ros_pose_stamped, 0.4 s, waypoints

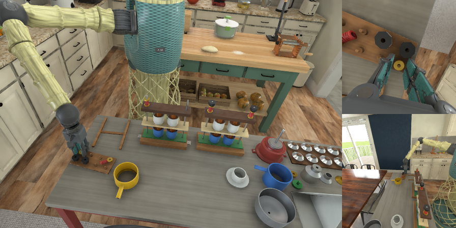R 667 -451 874, 0 0 -100, -35 -94 0, 33. Camera 1343 -193 1674, -73 19 -66, 19 98 7
pose: {position: {x: 0.6668, y: -0.4512, z: 0.8742}, orientation: {x: -0.984, y: 0.178, z: 0.001, w: 0.002}}
gripper: {position: 0.0334}

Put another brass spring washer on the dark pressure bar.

pose: {position: {x: 0.6672, y: -0.4517, z: 0.8717}, orientation: {x: -0.984, y: 0.177, z: 0.000, w: 0.002}}
gripper: {position: 0.0154}
